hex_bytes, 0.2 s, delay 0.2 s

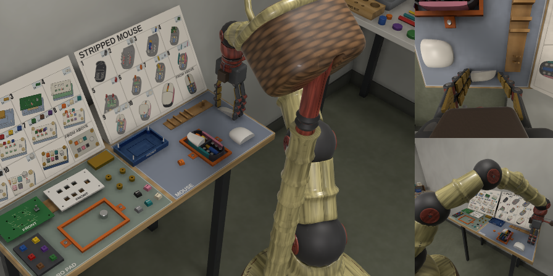R 143 1306 1604, 2 100 -2, -74 2 67, 73. Base. Camera 1327, 4 67 74, 100 -6 0

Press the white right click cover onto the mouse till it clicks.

8047F4803804817801953800800800
